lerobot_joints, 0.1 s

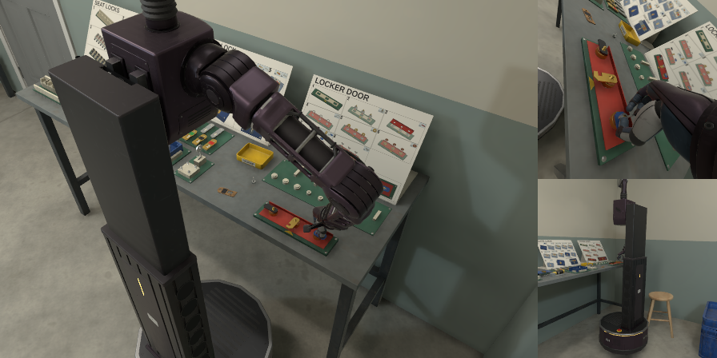R joints 11 68 -75 92 -19 5 59, 272 -278 841, 1 1 -100, 64 77 1, 5, tips 15 26 91, 15 52 91, 6 37 62, -8 34 56, -18 33 50. Torso joints 870. Base. Camera -435 -694 1803, 55 48 -68, 65 -76 0
{"j1.pos": 11.5, "j2.pos": 67.7, "j3.pos": -75.4, "j4.pos": 91.9, "j5.pos": -18.7, "j6.pos": 4.6, "j7.pos": 59.4, "grip.pos": 7, "thumb_x.pos": 15.0, "thumb_y.pos": 26.3, "thumb_z.pos": 90.8, "index_x.pos": 14.9, "index_y.pos": 52.0, "index_z.pos": 91.1, "middle_x.pos": 5.6, "middle_y.pos": 36.6, "middle_z.pos": 62.1, "ring_x.pos": -7.9, "ring_y.pos": 34.2, "ring_z.pos": 55.5, "little_x.pos": -18.2, "little_y.pos": 32.7, "little_z.pos": 50.3, "t1.pos": 870.0, "forward.pos": 0.0, "left.pos": 0.0, "turn_left.pos": 0.0}

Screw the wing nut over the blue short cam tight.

{"j1.pos": 30.7, "j2.pos": 65.6, "j3.pos": -93.0, "j4.pos": 84.8, "j5.pos": -39.0, "j6.pos": 24.6, "j7.pos": 62.7, "grip.pos": 4, "thumb_x.pos": 16.1, "thumb_y.pos": 27.8, "thumb_z.pos": 90.2, "index_x.pos": 14.9, "index_y.pos": 52.0, "index_z.pos": 91.7, "middle_x.pos": 5.5, "middle_y.pos": 36.6, "middle_z.pos": 61.6, "ring_x.pos": -8.0, "ring_y.pos": 34.2, "ring_z.pos": 55.6, "little_x.pos": -18.1, "little_y.pos": 32.7, "little_z.pos": 49.8, "t1.pos": 870.0, "forward.pos": 0.1, "left.pos": 0.0, "turn_left.pos": 0.0}
